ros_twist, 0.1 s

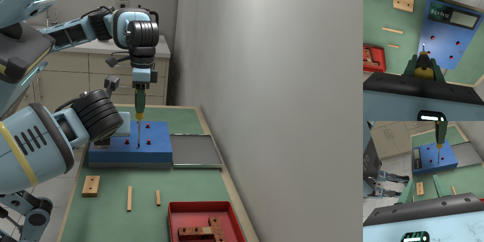R 414 -264 1039, 1 82 -57, 100 0 2, 48. L 498 -87 1029, 0 0 -100, 4 100 0, 33. Base. Camera 468 -926 1393, 17 88 -43, 99 -14 9

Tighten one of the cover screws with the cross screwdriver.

right_twist: {linear: {x: 0.000, y: 0.000, z: 0.000}, angular: {x: 0.00, y: 0.00, z: 0.00}}
right_gripper: {position: 0.048}
left_twist: {linear: {x: -0.001, y: 0.005, z: 0.000}, angular: {x: 0.01, y: 0.05, z: 2.11}}
left_gripper: {position: 0.000}
cmd_vel: {linear: {x: 0.000, y: 0.000}, angular: {z: 0.00}}
